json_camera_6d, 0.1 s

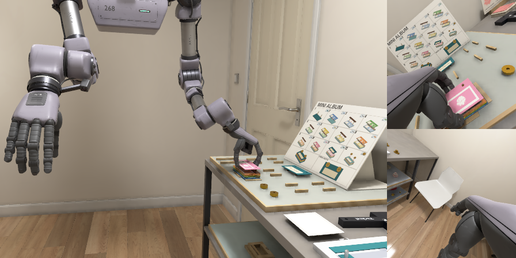R -292 60 618, -3 99 15, 23 15 -96, 96, tips 15 -12 123, 26 105 124, 5 106 125, -16 106 122, -40 102 103. L 198 125 1136, -2 99 15, -98 1 -20, 56, tips 15 -10 125, 24 -82 125, 5 -81 125, -12 -42 57, -28 -39 52. Base. Camera 1154, 3 -99 -15
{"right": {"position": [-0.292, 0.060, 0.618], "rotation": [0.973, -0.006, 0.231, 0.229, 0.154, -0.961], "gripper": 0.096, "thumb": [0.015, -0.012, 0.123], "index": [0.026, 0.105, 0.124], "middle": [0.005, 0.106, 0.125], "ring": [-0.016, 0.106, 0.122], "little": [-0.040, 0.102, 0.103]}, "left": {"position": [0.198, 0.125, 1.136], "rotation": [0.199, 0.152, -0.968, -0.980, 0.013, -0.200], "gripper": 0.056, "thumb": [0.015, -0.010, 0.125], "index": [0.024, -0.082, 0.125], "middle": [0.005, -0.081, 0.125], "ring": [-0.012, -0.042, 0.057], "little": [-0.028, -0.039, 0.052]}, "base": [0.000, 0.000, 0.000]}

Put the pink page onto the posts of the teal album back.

{"right": {"position": [-0.292, 0.060, 0.618], "rotation": [0.973, -0.006, 0.231, 0.229, 0.154, -0.961], "gripper": 0.096, "thumb": [0.015, -0.012, 0.123], "index": [0.026, 0.105, 0.124], "middle": [0.005, 0.106, 0.125], "ring": [-0.016, 0.106, 0.122], "little": [-0.040, 0.102, 0.103]}, "left": {"position": [0.197, 0.132, 1.137], "rotation": [0.201, 0.151, -0.968, -0.979, 0.014, -0.202], "gripper": 0.042, "thumb": [0.016, -0.017, 0.125], "index": [0.024, -0.079, 0.126], "middle": [0.005, -0.078, 0.125], "ring": [-0.011, -0.041, 0.058], "little": [-0.027, -0.039, 0.052]}, "base": [0.000, 0.000, 0.000]}
